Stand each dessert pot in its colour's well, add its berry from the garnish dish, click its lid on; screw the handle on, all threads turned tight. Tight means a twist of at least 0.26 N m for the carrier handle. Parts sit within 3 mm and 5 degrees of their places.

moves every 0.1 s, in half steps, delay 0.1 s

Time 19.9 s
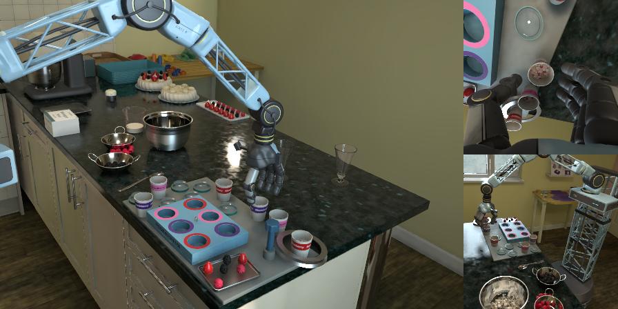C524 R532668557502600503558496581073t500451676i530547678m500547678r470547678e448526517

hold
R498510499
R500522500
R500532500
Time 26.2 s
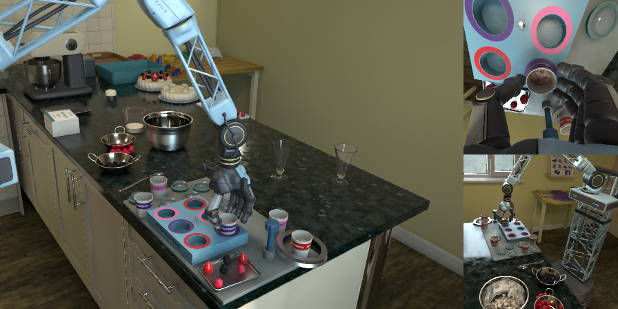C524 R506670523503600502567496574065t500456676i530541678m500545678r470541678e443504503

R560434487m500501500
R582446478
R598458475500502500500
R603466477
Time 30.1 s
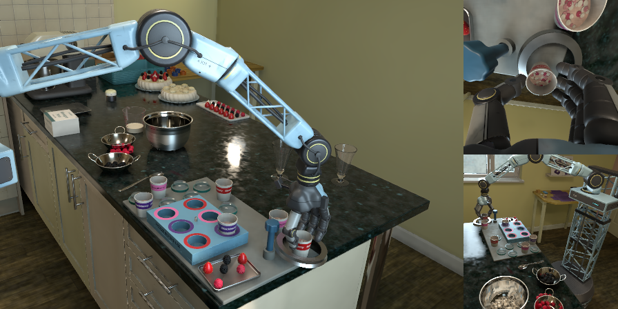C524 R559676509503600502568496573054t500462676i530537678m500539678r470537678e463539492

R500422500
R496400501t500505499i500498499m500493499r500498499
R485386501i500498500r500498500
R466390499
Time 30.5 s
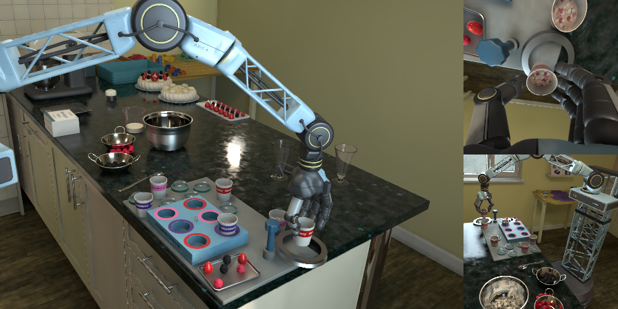C524 R559659510504600502568496573052t500463676i530534678m500539678r470534678e459526491

R436414497i500499500r500499500
R408440498
R389468497m500494500
R382486497t500503499
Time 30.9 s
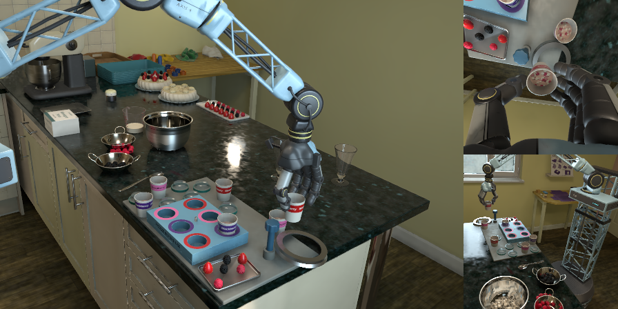C524 R545644509504600502568496573052t500463676i530533678m500539678r470533678e448504490

R381506495i500501500r500501500
R383516495t500502500m500495499
R385524496
R385528496t500503500m500494499
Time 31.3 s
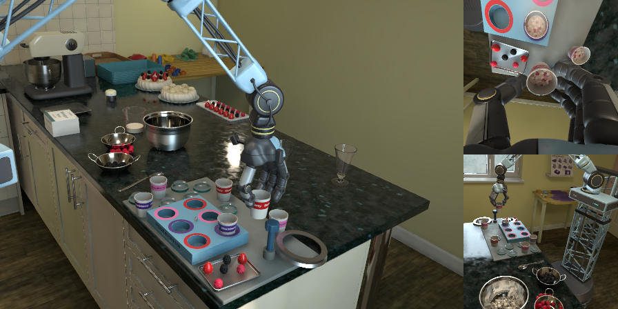C524 R520645508504600502569496573053t500462676i530533678m500539679r470533678e438491491

R387536497t500505499
R391542498501498503500m500494499
R397550498
R406554495t500504499m500495499
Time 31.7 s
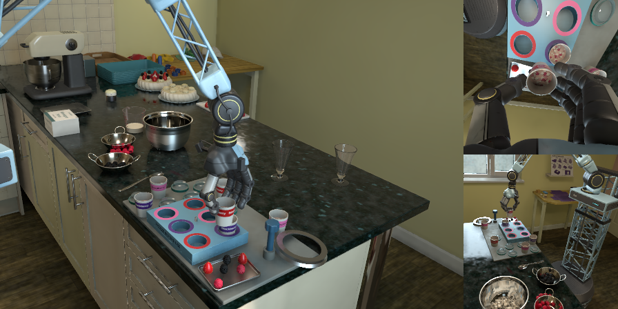C524 R498653508504600503568496573052t500463676i530533678m500538679r470533678e433487492

R431552497
R458544498
R481526500m500494498
hold
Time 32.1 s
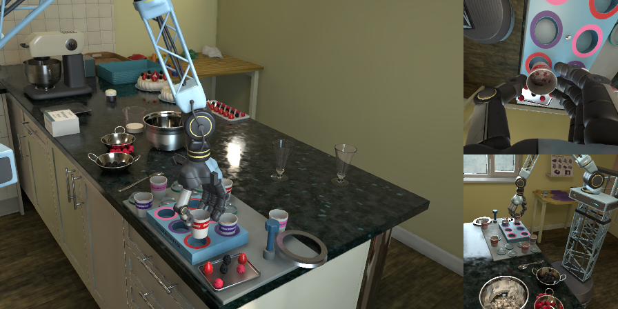C524 R485663507503600502568496573052t500463676i530533678m500538679r470533678e435489493

hold
Ri500499500m500493499r500499500
R503500499t500505499
R501508498
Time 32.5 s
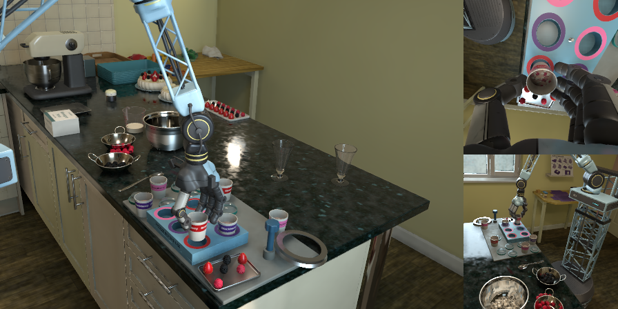C524 R485663507503600502568496573052t500463676i530533678m500538678r470533678e435489493

R501520498
R501530498m500494499
R501534498t500504499
R500530500i500501500m500495499r500501500
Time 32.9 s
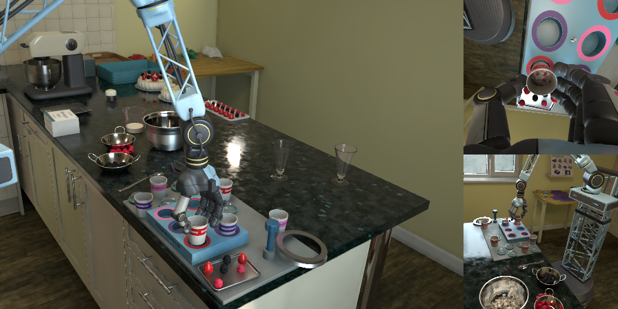C524 R485668507503600502568496573052t500463676i530533678m500538678r470533678e438493494

R498526499t500503499
R500520500
R500516500t500503500m500493499
R500508500t500505499i500499500r500499500
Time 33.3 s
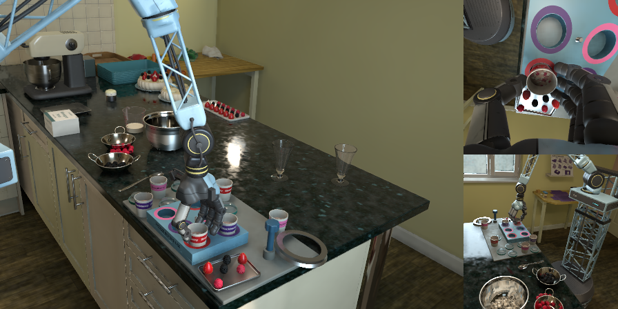C524 R485673507503600502568496573052t500463676i530533678m500538678r470533678e441497494

hold
Rt500506499
Rt500505499
Rt500504500m500495500
Rt500501500m500498500
R500500500500498500500t500499500i500501500m500501500r500501500
hold
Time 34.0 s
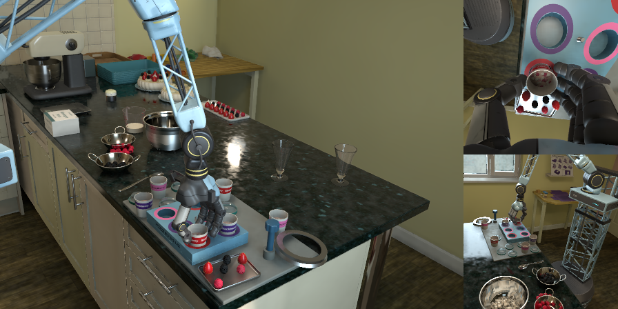C524 R485674507503600502568496573052t500463676i530532678m500538678r470532678e441497494

Rt500499500i500502500m500501500r500502500
Rt500499500i500502500m500501500r500502500
R500496500t500496500i500504500m500503500r500504500
R500482500t500492500i500509500m500506500r500509500
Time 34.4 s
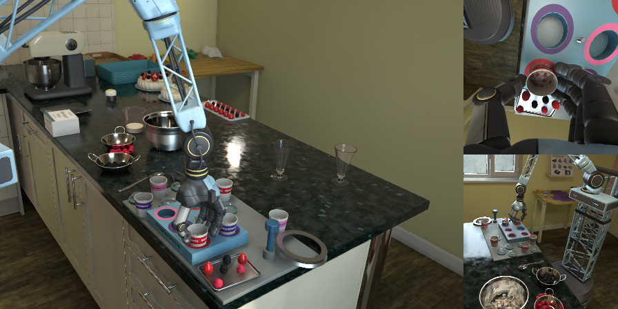C524 R485674507503600502567496574055t500461676i530534678m500540678r470534678e441497494

R503464503t500489500i500512500m500509500r500512500
R523450512t500492500m500507500
R550450526m500503500e479484518
R577466540e495508528
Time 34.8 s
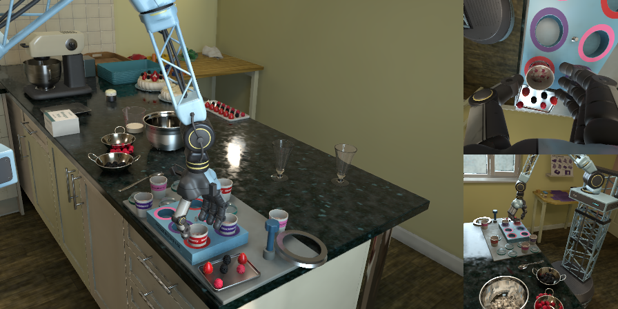C524 R488666509503600503567496574072t500452676i530545678m500548678r470545678e437492495

R591484549m500499500e513530530
R599496549e525542526
R601500550e529550525
R599504551501502498500e531556526
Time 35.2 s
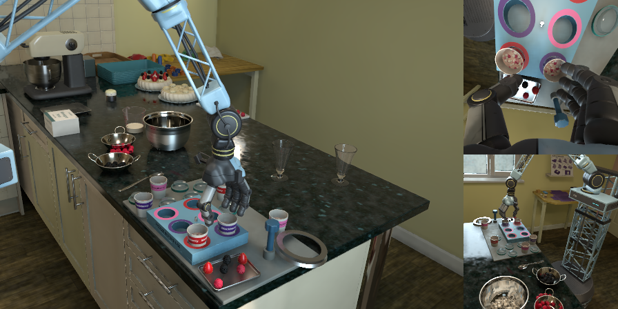C524 R507663518502600502567497574073t500451676i530546678m500547678r470546678e441500500

R598506553e532560524
R599506551e535566523
R597508549e535572521
R596512548e535578521
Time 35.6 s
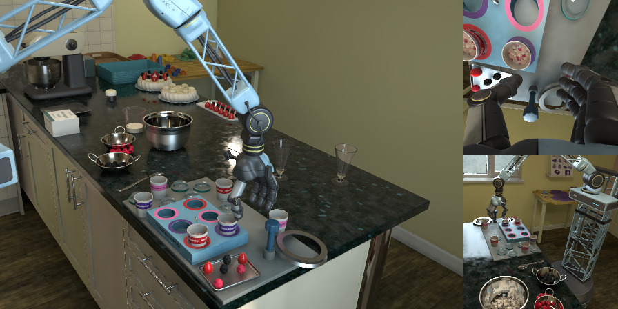C524 R527664529502600502568497573073t500451676i530546678m500547678r470546678e448514505

R590516546e534580518
R570516537e528570516
R546516525501502498500e521552507
R521510512
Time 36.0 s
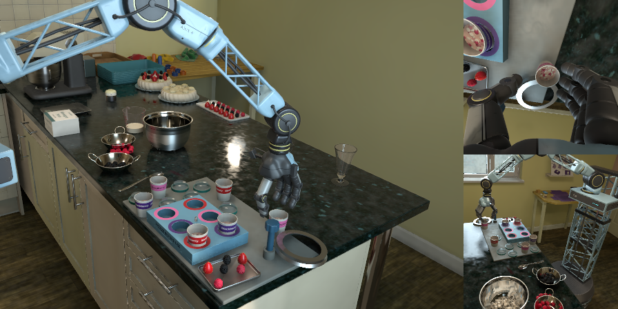C524 R544667537502600502568497573073t500451676i530546678m500547678r470546678e454529508

R508504503501500498500
hold
R498500499
hold
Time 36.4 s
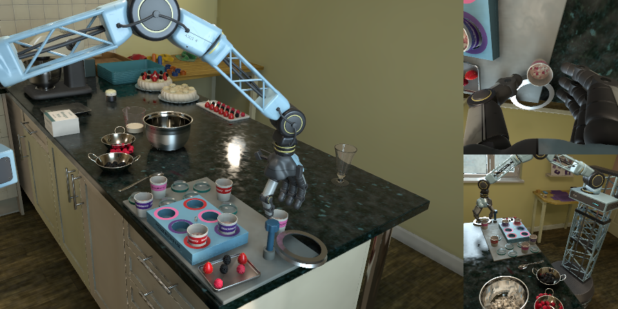C524 R545668538503600503568496573073t500451676i530546678m500547678r470546678e454530508

R499510497
R499522496
R501532496
R501534498
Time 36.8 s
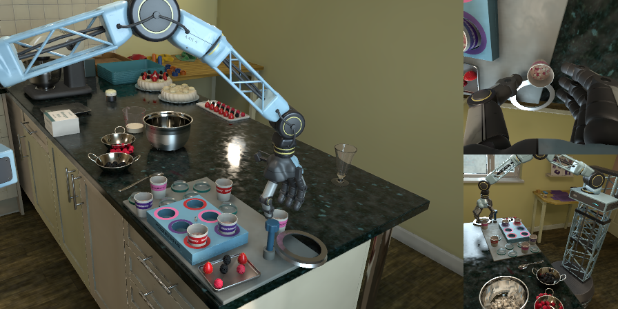C524 R545671537503600503568496573073t500451676i530546678m500547678r470546678e455532508

R501528498
R500518500
R500510500
hold
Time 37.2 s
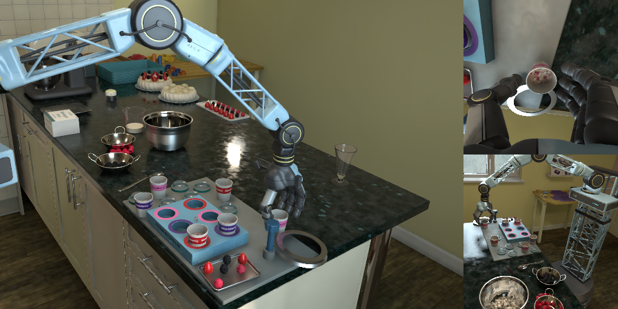C524 R545676537503600503568496573073t500451676i530546678m500547678r470546678e456535508

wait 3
Rt500502500i500498501m500498500r500498501
Rt500505500i500495501m500495500r500495501
Rt500509500i500491500m500491500r500491500
Rt500510500i500495500m500489500r500495500
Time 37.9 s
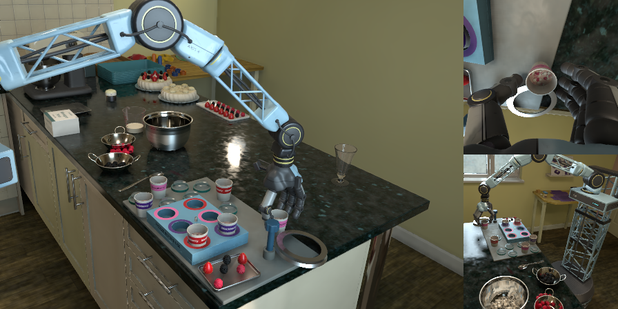C524 R545676537503600503568496573068t500453676i530544678m500545678r470544678e456535508

Rt500505500i500495500m500495500r500495500
Rt500505500i500495500m500495500r500495500
Rt500501500i500499500m500499500r500499500
Rt500504499i500499499m500498499r500499499
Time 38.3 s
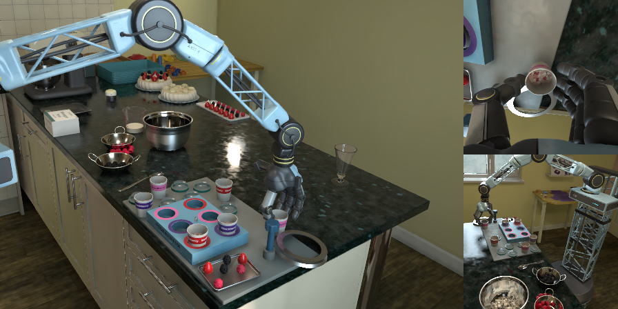C524 R545676537503600503568496573054t500460676i530537678m500538679r470537678e456535508

R500496500t500504499i500499499m500497499r500499499
R500478500t500506499i500497500m500495499r500497500
R496456499
R481430500500496500500i500498500r500498500
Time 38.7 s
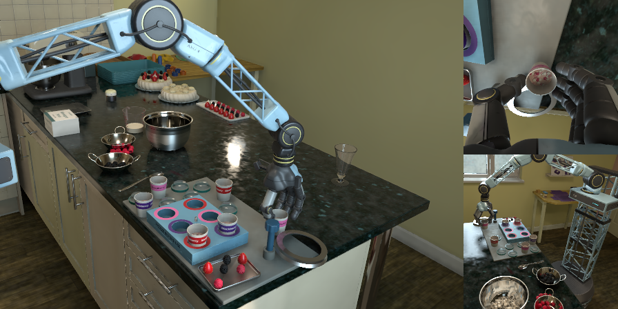C524 R546674537503600503568496573052t500462675i530536678m500538678r470536678e455532508

R459416503500492500500t500505499i500498500m500493499r500498500
R430424505500490500500
R403444506499488502500
R387464507499486502500i500499500r500499500
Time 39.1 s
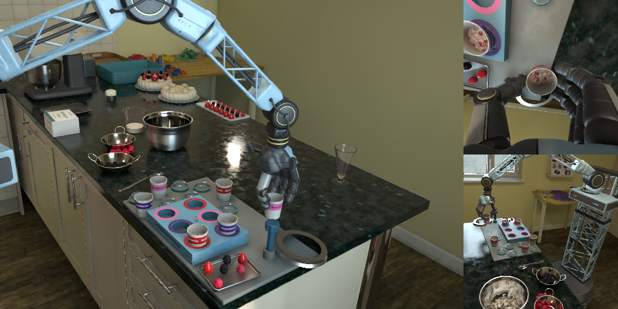C524 R535659538504600503564495577052t500463675i530534678m500538678r470534678e447513507

R385474509499484502500
R384486506499484502500
R384498506499484502500
R388514506499484502500
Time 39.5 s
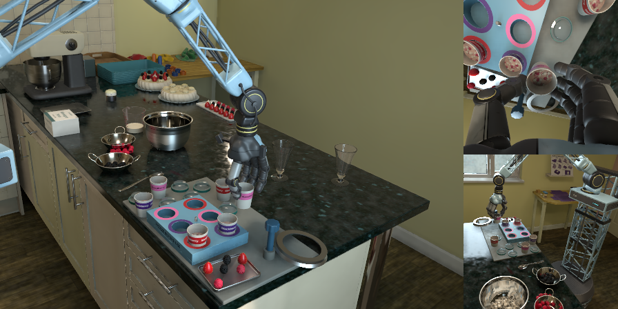C524 R512655539503600503555496583052t500463675i530533678m500538678r470533678e436498507

R398530507499486502500
R428540505499490502500
R461542501499494502500
R487528500t500504500
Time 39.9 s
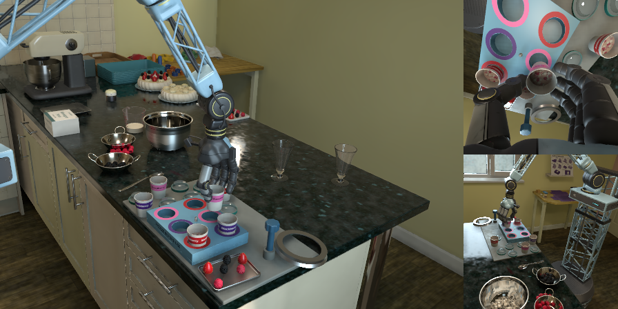C524 R494661540503600503548496588052t500463675i530533678m500538678r470533678e433497510

hold
R499498502500500500500
Rt500504499m500495499
R502500501t500502499i500501500r500501500
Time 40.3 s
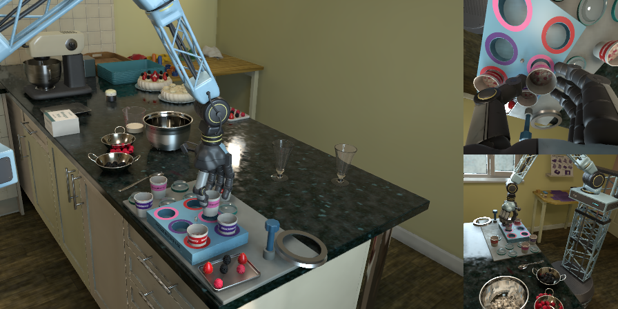C524 R493663540502600503547496588052t500463676i530533678m500538678r470533678e434497510

R503508499
R503518499m500496499
R500530500t500503499m500495499
R500534500t500506499i500499500m500494499r500499500
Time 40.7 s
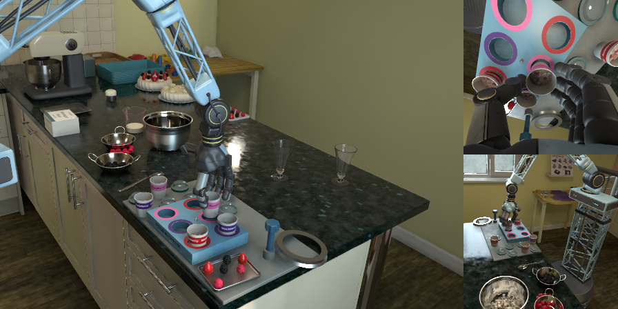C524 R493666540502600503547496588052t500462676i530534678m500538678r470534678e436500511

R500532500
R500526500m500493499
R498522499
R500516500m500494499
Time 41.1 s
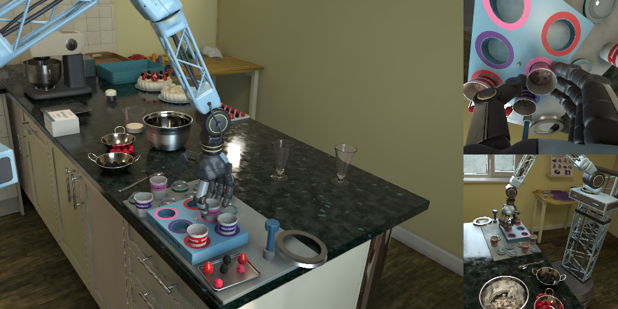C524 R493673540502600503547497588051t500463676i530533678m500538678r470533678e438504512

Rt500504499
R500504500t500503500i500501500m500495500r500501500
hold
Rt500502500
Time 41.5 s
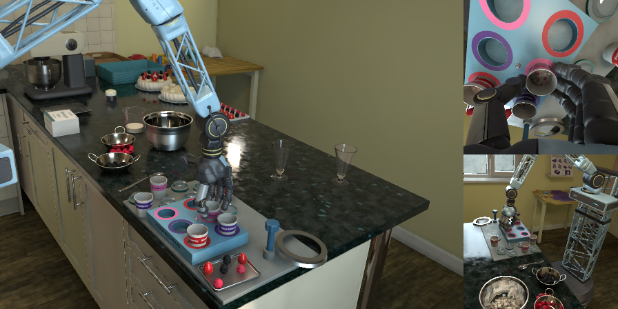C524 R493674540502600503547496588051t500463676i530533678m500537678r470533678e439505512

Rm500497500
Rt500501500m500499500
R500498500500502500500t500500499m500501500
Rt500499500
Rt500499500i500501500m500501500r500501500
Rt500499500i500502500m500501500r500502500
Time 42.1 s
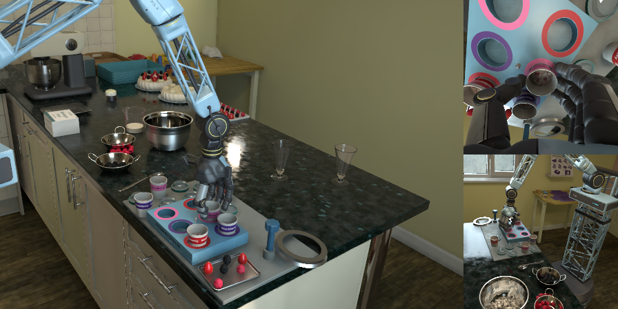C524 R493674540502600503548496588054t500462676i530534678m500539679r470534678e439505512

R500496500t500496500i500504500m500503500r500504500
R500480500t500492500i500508500m500506499r500508500
R501462504t500490500i500511500m500509499r500511500
R505448529500506500500m500507499
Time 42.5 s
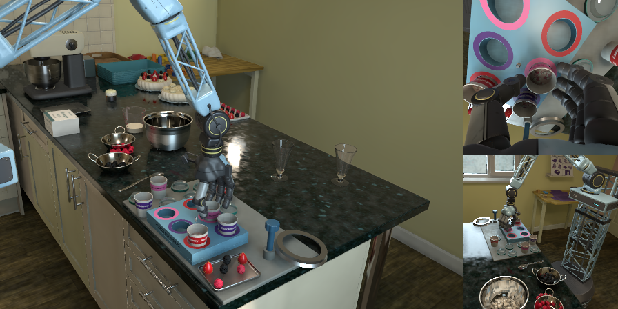C524 R493670541502600503548496588065t500456676i530541678m500544678r470541678e437502512

R509450558500512500500i500506500m500503500r500506500
R517466591500514500500t500498500
R521488605498516499500
R521502611498516499500
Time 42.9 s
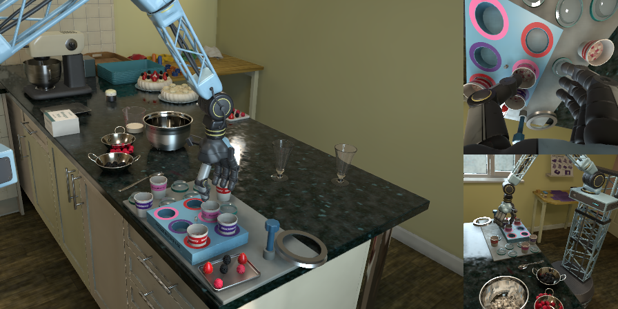C524 R496663557503600503556496583072t500451676i530546678m500547678r470546678e432502520

R520508613500516500500
R521512611500516500500
R520518602501514498500
R515520579501512498500
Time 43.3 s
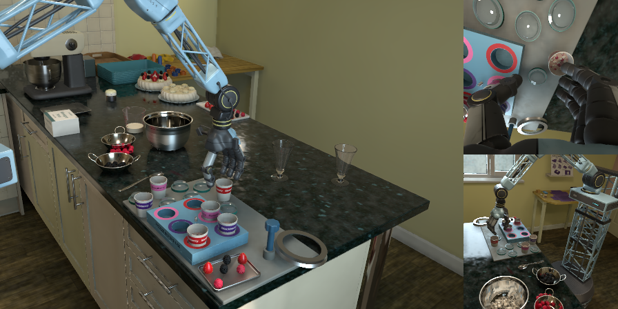C524 R501665579502600502565497576072t500451676i530546678m500547678r470546678e430514534

R509520552503510499500
R506512525
hold
hold
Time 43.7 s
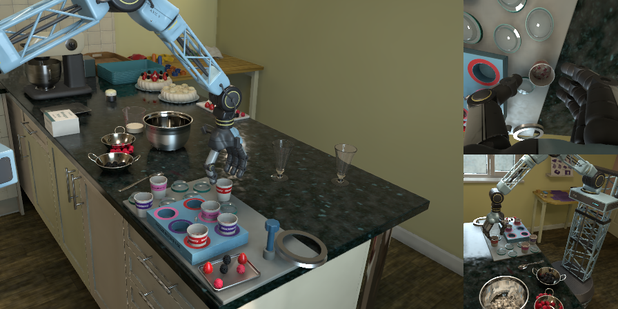C524 R502668586503600502568497573072t500451676i530546678m500547678r470546678e430519538

hold
hold
R503512499
R503524499
